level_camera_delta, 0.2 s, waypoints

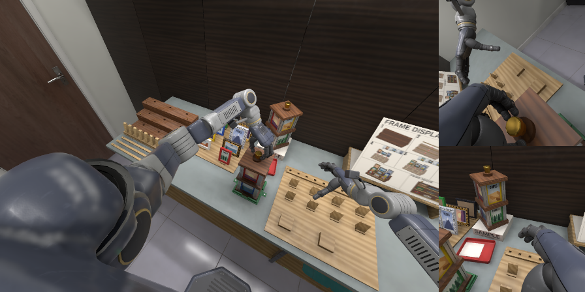R 376 587 337, -51 81 28, 49 0 87, 96, tips 15 -31 112, 21 124 112, 4 125 113, -13 125 109, -29 120 90. L 165 569 461, -1 100 0, -75 -1 66, 36, tips 15 -22 124, 24 -72 125, 6 -73 125, -10 -40 62, -21 -39 57. Base. Head 30 48. Camera 873, 0 75 66, 100 0 0

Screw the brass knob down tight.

R499500500500500500500t500500500i500500500m500500499l500502499 L499500499500451500501t500500500i500500500m500500500r500500502l500501501
